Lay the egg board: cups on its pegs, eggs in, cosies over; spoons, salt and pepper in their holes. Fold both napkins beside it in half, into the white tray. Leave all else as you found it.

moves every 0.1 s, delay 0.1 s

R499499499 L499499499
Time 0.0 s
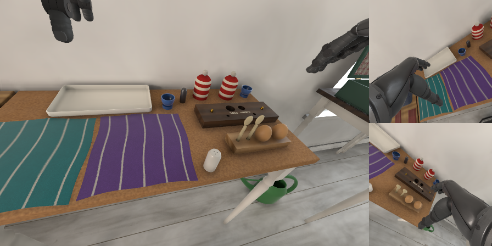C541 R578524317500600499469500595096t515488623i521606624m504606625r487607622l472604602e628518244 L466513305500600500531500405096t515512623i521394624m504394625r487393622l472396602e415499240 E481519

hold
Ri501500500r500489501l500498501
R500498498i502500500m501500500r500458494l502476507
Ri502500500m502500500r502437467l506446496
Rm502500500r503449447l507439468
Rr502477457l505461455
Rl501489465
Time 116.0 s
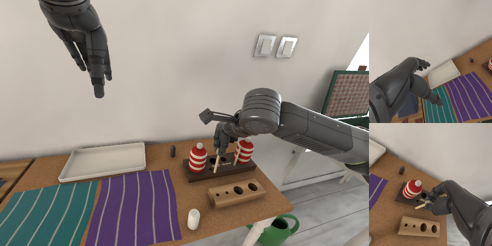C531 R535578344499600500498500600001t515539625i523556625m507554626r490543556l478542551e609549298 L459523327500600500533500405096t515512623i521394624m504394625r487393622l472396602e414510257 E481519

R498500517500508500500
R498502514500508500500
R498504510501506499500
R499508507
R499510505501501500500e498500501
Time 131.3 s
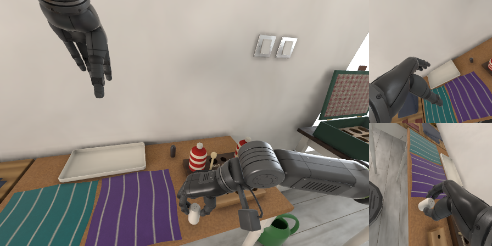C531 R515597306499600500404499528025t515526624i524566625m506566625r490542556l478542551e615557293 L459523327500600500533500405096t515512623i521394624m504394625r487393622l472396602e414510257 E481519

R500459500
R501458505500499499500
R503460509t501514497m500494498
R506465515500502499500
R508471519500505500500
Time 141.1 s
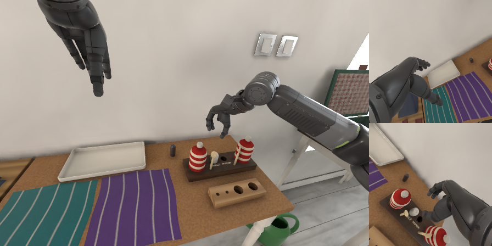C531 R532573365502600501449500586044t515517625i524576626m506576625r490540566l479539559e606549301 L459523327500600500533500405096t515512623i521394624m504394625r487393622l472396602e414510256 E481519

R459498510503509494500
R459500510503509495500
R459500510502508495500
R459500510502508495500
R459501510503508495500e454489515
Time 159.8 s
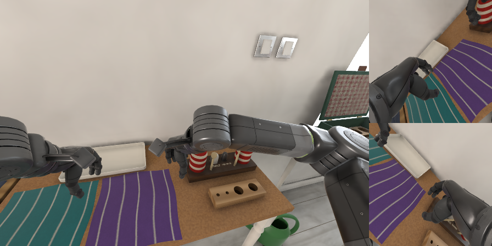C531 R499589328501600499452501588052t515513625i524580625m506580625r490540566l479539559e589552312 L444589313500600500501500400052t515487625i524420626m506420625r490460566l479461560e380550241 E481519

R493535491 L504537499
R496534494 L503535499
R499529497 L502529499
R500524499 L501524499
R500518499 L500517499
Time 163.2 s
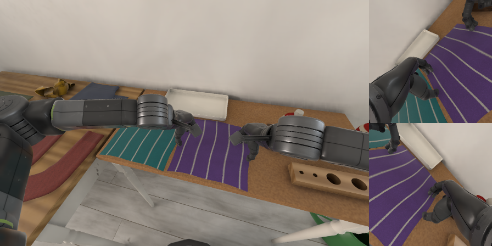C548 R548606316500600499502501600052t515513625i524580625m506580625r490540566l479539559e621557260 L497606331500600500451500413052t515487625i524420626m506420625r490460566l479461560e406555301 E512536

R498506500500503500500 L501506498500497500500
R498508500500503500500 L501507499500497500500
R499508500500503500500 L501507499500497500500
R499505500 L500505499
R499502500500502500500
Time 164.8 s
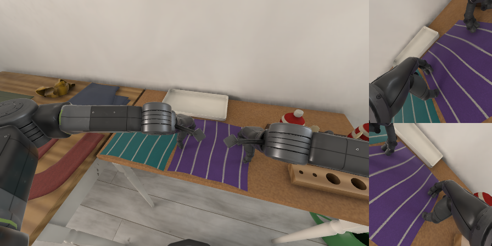C548 R548611317500600500507500600052t515513624i524580625m506580625r490540566l479539559e619560262 L498611331500600500456500410052t515487624i524420625m506420625r490460566l479461560e407558303 E512536

L499503499
R500503499
hold
Rm500501501 Lm500499501
Rt500501500
hold
Rm501501501
Rt501502500
Rt500504500i500497500m500498501 Lt501496500i500503500m500502500
R499502498t500505500i500495500m500495500 Lt500495500i500505500m500505500
L499502499i500505500
Rt500505500i500495500m500495500 Li500505500m500505500
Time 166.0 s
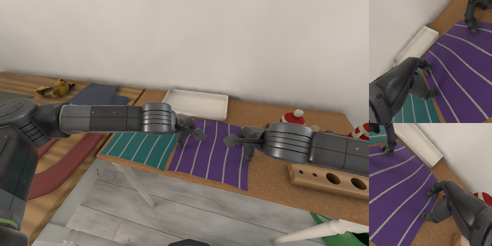C548 R548611317500600500507500600049t515514624i524576625m506579625r490540566l479539559e619560262 L498611331500600500456500410050t515486624i524423626m506421625r490460566l479461560e407558303 E512536

Rt500505500i500495500m500500501 Lt500495500i500506500m500505500
Rm500501500 Lt500495500i500506500m500505500
Rt500505500i500496500 Li500506500m500505500
R500503499t500505500i500496500 L499503498t500495500i500507500m500505500
Rt500505500i500496500 Lt500495500i500507500m500506500
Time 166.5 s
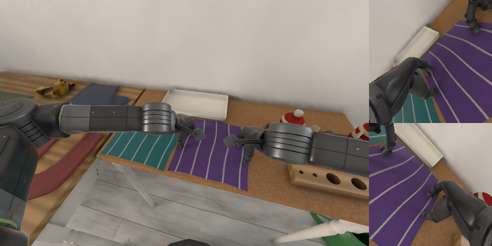C548 R547611317500600500507500600044t515516625i524569625m506580625r490540566l479539559e619559262 L498611331500600501456501410042t515483625i524430626m507424626r490460566l479461560e407558303 E512536

Rt500506500i500496500 Lt500494500i500507500m500501500
R500502499i500496500 Lt500494499i499506499
Rt500502499i500496500 Lt500494500i499503499
Ri500496500 Lt500494500
Ri500496500
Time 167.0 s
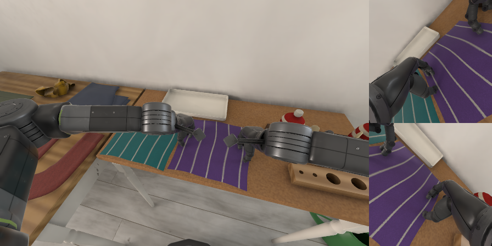C548 R547611317500600500507500600040t515517624i524564625m506579625r490540566l479539559e619560262 L498611331501600501456501410033t514476625i524432626m507425626r490460566l479461560e407558303 E512536

R500503499i500495500 Lt501494500
Ri500495500 Lt501494500
Ri500498500 Lt501493500
Rt501513499i499493498m500493499r500500499l500500499 L499502500t501491498i500504499m500505499r500500499
Rt502527494i497487495m500487497r500500497l500500497 Lt502478493i499511497m499511497r500500497l500500498
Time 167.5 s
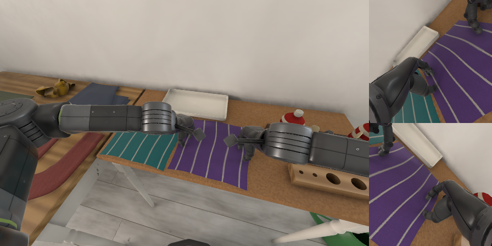C548 R548611318500600501508499600034t515520624i524561626m506578625r490540566l479539559e619560262 L498610331500600500456500410029t515474625i523435625m507426626r490460566l479461560e407558303 E512536

Rt500500501i500498499m500499500r500500501l500500501 L500502500t504466486i498517494m499517494l500500497
Rt499496501m500498501l500500501 Lt504469486i498515495m499515495r500500497
Rt499495503i501505502m500498502r500500502 L500500498t502483492i499510497m500510497r500500497l501500497
R500502497 Lt503487494i498511496r500500497
R500499499500500500500t500501501m500496501 L500499499t499515507i501498502m501496505r500500504l500500503
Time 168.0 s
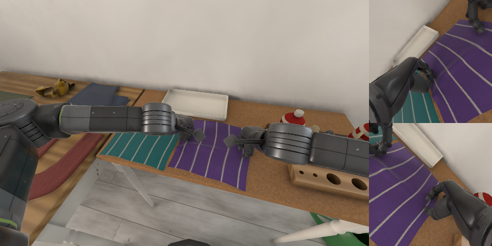C548 R547611317500600500507500600020t515530624i524559625m506571625r490540566l478539559e619560261 L498611330500600500456500410000t516449618i523444623m506443621r491460561l479461556e407558302 E512536

Rt500504500m500495500 Lt499512507i501499502m501497505
Rt500505500m500494500 Lt500509506m500499504
Rm500494500 Lt500500502i501501501m500503501
Rt500504500m500494500 Lt500497501i500503501m500504501
Rt500504500m500494499 Lt500496500i500504500m500505500
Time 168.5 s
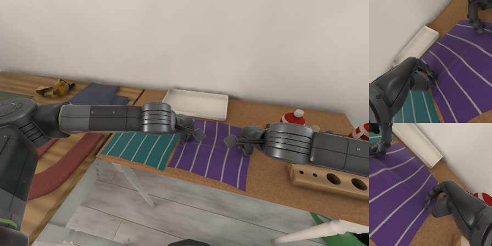C548 R547610317500600500507500600012t515535624i524560625m506565626r490540566l478539559e619560262 L498611331500600500456500410000t515458625i524445626m506442626r490460566l479461560e407558302 E512536

Rm500493499 Lt500495500i500506500m500506500
Rt500504500m500494499 Lt500495499i500506499m500501499
Rt500504500m500494500 Li500506498
Rt500504500m500494500 Lt502486495i497509497m499509496r500500499l500500499
Rt500505500m500494500 Lt504473489i495514495m499516494r500500497l500500497
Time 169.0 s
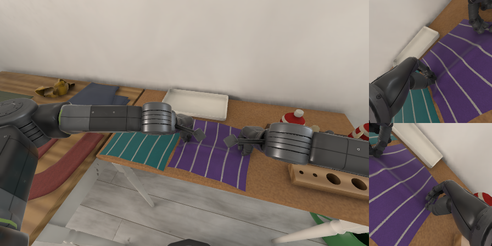C548 R547610317500600500507500600005t515539625i524560625m507559626r490540566l478539559e619560262 L498611330500600500456500410000t514455625i525450625m506445625r490460566l479461559e407558302 E512536

Rt500506500m500498499 Lt506464481i493518491m498519490
R500497499t500507499 L500496500i494518491r500500497l501500497
R500491499t500508498i500498500m499494498 L500490499t505465481m497518490r500500497l501499498
R500485500t501518492i499491497m499488495r500500498l501501498 L500484500i494516492r500500497l501499498
R499483500t503526485i497485494m499484492r500500497 L500483500t505467482r500500497l500500498
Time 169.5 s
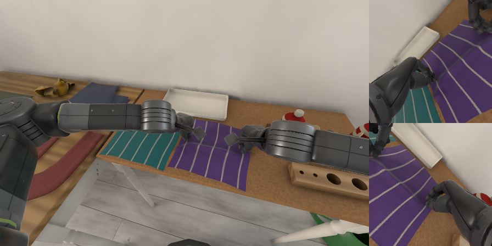C548 R548608317500600500507500600000t516547624i524558625m506554625r490540566l479539559e619558261 L498608330500600500456500410000t515451624i524452625m506447625r491460561l479460555e407556302 E512536

R499488500t504530482i497484493m499483491r500500497l501500497 L500488500i494516492r500500497l500500498
Rm497485492r500500497l500500498 L500494500t501504501i500499500m500501500l500500498
Rt502527484r500500497l500500498 Lt501506501i500498500r499498501l500500501
Rr500500497l500500498 Lt501506500i500498501m500501500r499499504l500500503
Rr500500497l501501498 Lt502493496i499504499m499505498r500499503
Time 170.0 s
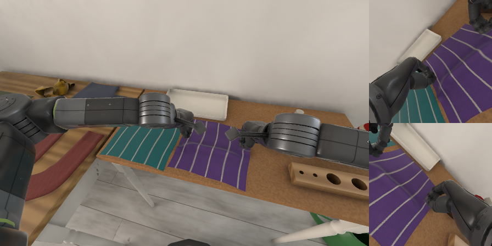C548 R547605317500600500507500600000t518551622i524557625m508548623r490540561l479540555e619557262 L498605331500600500456500410000t514456624i524449626m506447626r490459561l479460555e407555302 E512536

Rr500500497l501501498 Lt502495497i500503499m499504498r500499498l500499498
Rt501525484i497486494m497490494r500501497l500501498 Lt501497498i500502499m500502499r500500497l500499498
R500499499t501524484m497491494r500500498 Lt501499499i500499500m500501500r500500498
R500499499500501500500t498509493i499498499m497501499r500500501l500499500 L500500499500499500500t501508502i503490503m500490503r500500501l500501501
R500499498500503500500t496474504i502519504m499523505l500500502 L500500499500498500500t500529503i504469505m501473504r500500503l500500502
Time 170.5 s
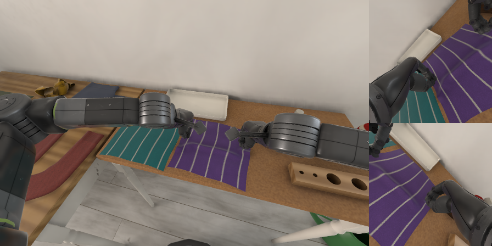C548 R547605317500600500508500600000t518550621i525557625m507548622r491540558l479540553e619557262 L498605331500600500456500410000t514458624i524450626m505447626r490459560l478459554e407555302 E512536

R499499498500505500500t496454504i502539502m499543505r500500506l500499506 L501500500500497500500t501544501i502458502m501456500r500500504l501502504
R498500497500506500500t497447504i500538501m499542505l500499505 L501499500500495500500t500540498i499462498m500466498r500500504
R499500497500507500500t499462499i498525498m499525500l500500503 L501499500500494500500i497482497m500478496r500500502l501501503
R499500497500507500500m499514498r500500502l500500502 L501499500500495500500t500509498i498489497m500492498r500500502l500500502
R499500498500506500500t500493499i499503499r500500502 L501499500500496500500t500502500i498495498
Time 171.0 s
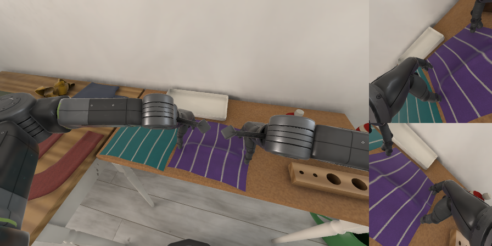C548 R547605316500600500518500598086t514495624i525599626m505595627r491540564l478540558e617557264 L498605331500600500463500407086t515505624i525405626m506402625r490459564l479461559e409555303 E512536

R499500498500504500500i499503499 L501500500500497500500i499496499
Rt500501500m501501499 L500500499500498500500r500501501
L500499499
Rt501501500
Rt501501500i500502498
hold
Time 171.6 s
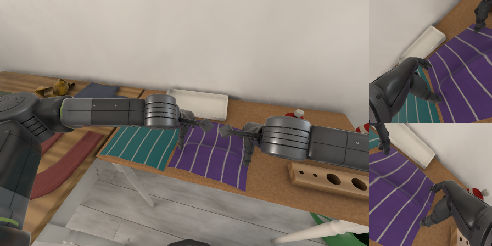C548 R547605316500600500522500598089t515495624i524599626m506599626r491540566l478539559e617558265 L498605331500600499466500406089t515505624i524401625m506401625r490460566l479461559e410555304 E512536

hold
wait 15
R500502498t500496500i500505499m500504500 L500502499t500504500i500496500m500496500
R500504498 L500505499
R500508497t500497500 L500508499
R499509497t500499500 L500509499
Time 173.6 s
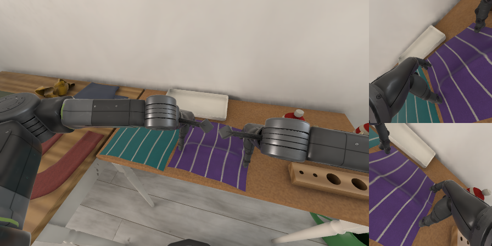C548 R547607316500600500522500598095t515492624i524601626m506602626r491540566l478539559e617559265 L499607331500600499466499406096t515509624i524397625m506398625r490460566l479461559e410556304 E512536

R499509497i500501500 L501509499
R499506498e499500501 L501507499
R500503499
hold
hold
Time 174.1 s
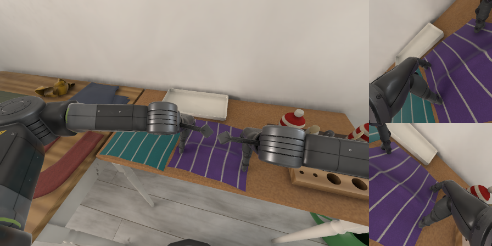C548 R547610315500600500522500598096t515491624i524602626m506603626r491540566l478539559e617559264 L499610331500600499466500406096t515509624i524397625m506398625r490460566l479461559e411558304 E512536

R500499499 L499499500
R500501499 L499501500
R500503499 L500503499
R500504499 L500504499
R500505499 L500505499
hold
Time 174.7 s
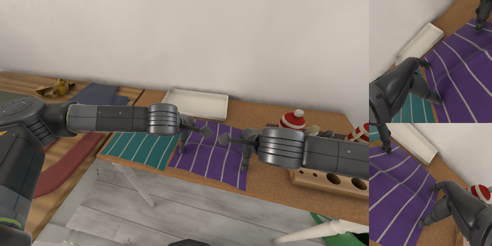C548 R547611315500600501522499598096t515491624i524601626m506603625r491540566l478539559e617560265 L499611332500600501466501406096t515509624i524397625m506397625r490460566l479461559e411559304 E512536

hold
hold
Lm501499501
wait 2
Rt500505500i500498499m500496500 Lt500495501i500504500m500504501
hold
Lt500497501i500502500m500501500
R500503498i500500499 Lt500483503i499505502m500509501r500500499l500500499
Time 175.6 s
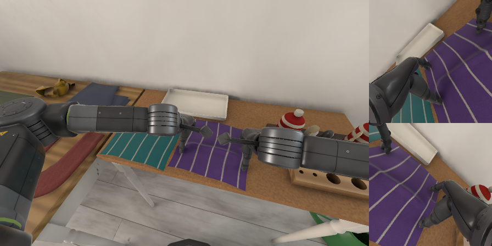C548 R547611316500600501522499598092t515493623i523599626m506602625r491540566l478539559e617560265 L499611332501600501466501406094t515509624i524401625m506398625r490460566l479461559e411559305 E512536

Ri500501499 Lt501470503i499511503m500515501r500500497l501500497
Ri500502499 L499503498t501464501i499515502m500518500
R500504498t501515502i500499500m500492501r499500499l501500499 L499504498t501470500r500500497l501499497
Rt501526502i500494501m500487501r500500497l501500497 L499504499t502478499r500500497l501500497
Rt501528502i500493502m500486501 Lt501490498i500504499m500501500r500500497l500500498
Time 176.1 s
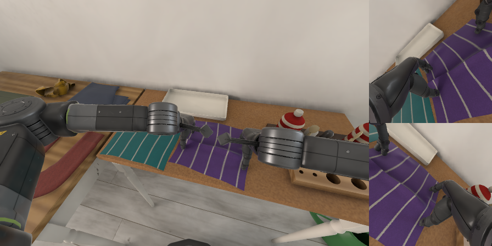C548 R547611316500600501522499598084t514498624i523596627m506599625r490540564l479539558e617560265 L499610332500600500466500406058t514486627i523411628m506416625r490460562l479461555e411558305 E512536

Rt501521501i500496501m500490501r500500497 L500504501t501498499i500501499m500497501r500500497l500500498
Rt501512500i500500499m500497500r500500497l500500498 Lt501503499i500501499r500500497l500500498
Rt501505500i500502499m500499500l500500498 L500503500t501499499i500505499m500502500l500499498
Rt501503500m500501500r500500497l500501498 Lt501500499i500504499m500502500r499499498
Rt501502499i500502499l500501498 Li500504499m500502500r499498500l500499500
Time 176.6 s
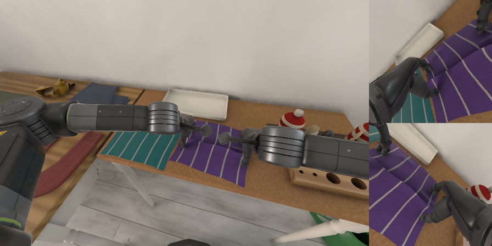C548 R547611316500600500522500598072t514506625i523595627m506592625r491540560l479540555e617560265 L499610332500600500466500406057t515486625i523414626m506416625r490460558l479460552e411559305 E512536

Rt501501499r499501499 Lm500503500r499498501l500500501
Rt501502500r499502500 Lt501500500r500500501
R501504499t501506500i500499499m500498500 Lt500502500i500499500m501500500r500500502l500500502
Rt501505500m500499500l500500501 Lt500508500i500494500m500495500r500500504l500501504
Rt501503500i500499500r500500501 Lt500512500i500491500m500491500r500501504l500501503
R500503499t501504500r500500502l501499502 Lt500513500i500491500m500490501r500500502l500500502
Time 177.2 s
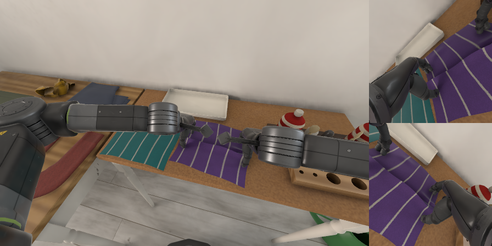C548 R547611316500600500521500598073t514505624i523594626m506591625r490542559l478541554e617560265 L499611332500600500466500406059t515488625i523413625m506415625r490459562l478460556e411558304 E512536

Lt501513500m500491501r500500502l501500502
Rt501503501r500499502l501499502 Lt501511499m500492501r500500502
R500504499r500499502l500500502 Li501500500m500491500r500500502
Rt501502500 L500503499t500502499i500501500m500491500r500500502l500500502
Rr500500502 L500504500t500497500m500491500
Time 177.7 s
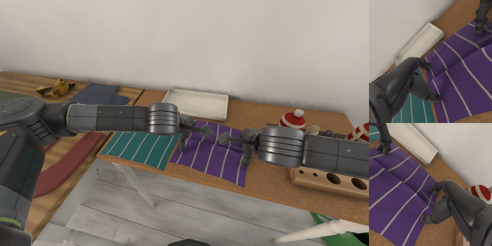C548 R547611316500600500522500598073t514504625i523595626m506591625r490540563l479540557e617560265 L499611332500600500466500406081t515504624i524406625m506409625r490459565l479461558e411559304 E512536

Rl500500501 Lm500491501
Lt500497501
Lt500497501m501490501
Rr500500501l501500501 Lm501490501
Lt500497500m501490501
Lm501489501
Rt501507501i500498500m500497501 Lt500495500i500504500m500500501
Rt501515500i500493500m500493500r500500498l500500498 Lt500495500m500502500
Rt502525498i500489500m500489499r500500497 Lt500488501i500506501m500506500r500500499l501500499
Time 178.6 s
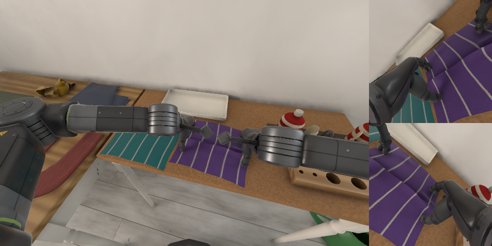C548 R547611316500600500522500598072t514505624i523594626m506591625r490540565l479540559e617560265 L499611332500600501466501406075t515499624i523409625m506409625r490459566l478461560e411559305 E512536

Rt502528497i500490500m500487499l500500497 Lt501473499i500512500m500513499r500500497l501500497
R501504499t502523497i500492500m500490499r500500497 Lt502465496i499515499m500517498
R501503500t501512498i500492499m500494500r500500497l501501498 Lt502470496r500500497l501500497
Rt500501500i500492499m500496500l501501498 Li500512499m500509499r500500497l501500498
Rt499480503i500497500m500506502r500500503l500500502 Lt500497499i500511499m500507500l500500498
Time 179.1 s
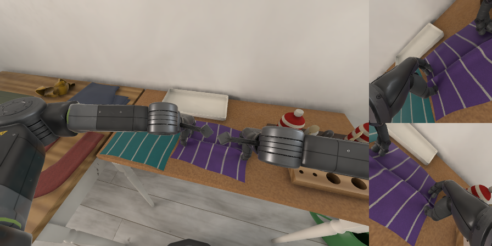C548 R547611316500600501522499598036t516530622i524585625m506577624r490540560l479540555e617560265 L499611332501600500466500406030t517468622i523421625m506426623r490459562l479461556e411559305 E512536

R500499499500500500500t499476502i500504500m500513501 L500499499500500500500t499504502i500509500m500505501r500500497l500500498
Rt499475501i500505500m500513501 L500499498t499503502i500509500m500503501l500500498
R499500498t499477500m500509500r500500502l500500502 Lt499500500i500508499m500503500r500499497l500499498
R499500498t500485499m500502500r500500502 Lt500496499i500506499m500504499l500499498
Rt500490499r500500502l500500502 Li500505499m500505499r500499498l500499498
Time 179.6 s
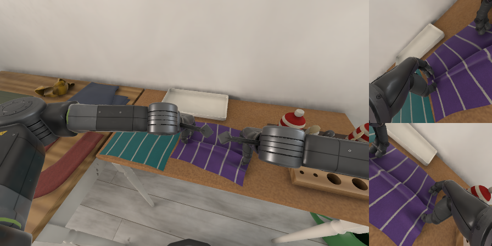C548 R547610316500600501522499598071t515502624i524589625m506589625r490540564l478540558e617560264 L499610332501600500466501406021t516468622i524432624m506433624r490459558l479460553e411558304 E512536

Rt501500500 Lt499509502i500497501m500496502r500500501l500500501
Rt500506501 Lt499516502i500490501m500489502r500501506l500501505
Rt500508501l501499501 Lt499520502i500485501m500483502
Lt500520501i500482501m500481501
Lt500504501i500494501m500489501r500500504l501500503
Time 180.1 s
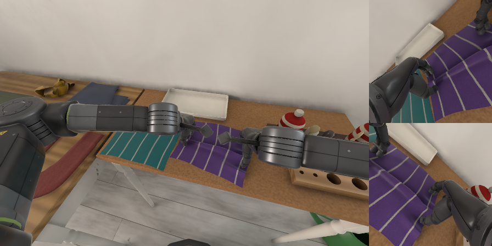C548 R547611316500600501522499598071t515503624i524589625m506589625r490540566l479539560e617560264 L499610332501600500466501406045t515483624i524422625m506424625r490460563l478461557e411558304 E512536

Rt500503500 Lt500490500i500505500m500504500
R500502499 L500502500t500490500i500503500m500505500
R500503499 Lt500492500i500504500m500505500
R500504499 L499503499t500498500i500506500m500505500
Lt500499500i500506500m500505500
